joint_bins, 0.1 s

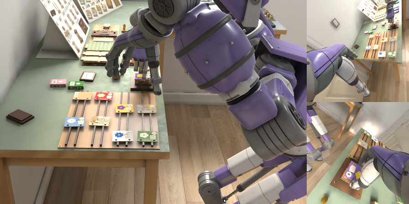R joints 85 80 -53 112 118 -73 -67, 402 -271 40, 0 2 -100, -2 100 2, 34, tips 15 13 125, 15 80 125, 6 44 68, -10 41 61. L joints 139 77 -58 97 116 -100 -15, 421 340 323, 0 -1 -100, -67 75 0, 96, tips 15 12 123, 21 -106 124, 4 -106 125, -13 -107 122. Torso joints 306. Base. Camera 417 1060 676, -4 -87 -49, -100 2 4

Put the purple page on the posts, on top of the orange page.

126 128 127 128 127 130 127 51 128 128 128 128 128 128 128 128 129 128 128 128 128 128 128 128 128 128 128 255 128 128 128 128 128 128 128 128 128 128 128 128 128 128 128 128
